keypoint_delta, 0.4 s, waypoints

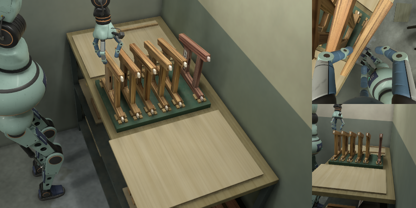R -132 1029 1247, 9 97 -22, -92 0 -39, 62, tips 0 -39 146, 33 19 147, -34 20 146. Base. Camera 1315, 5 72 69, 100 -7 0

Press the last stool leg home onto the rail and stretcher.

R470435458500500500500499500t500500500i500500500m501500500 B500500500
